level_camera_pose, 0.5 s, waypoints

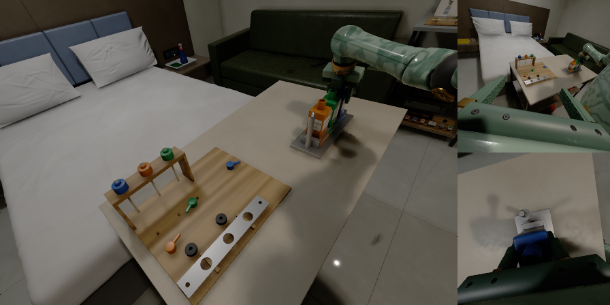R 352 401 687, 18 96 21, 74 1 -67, 51. L -18 84 -228, -25 35 90, 97 6 25, 110. Base. Camera 509, -8 67 74, 99 12 0
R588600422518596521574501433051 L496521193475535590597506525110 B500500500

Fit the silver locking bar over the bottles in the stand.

R588600422518596521574501433066
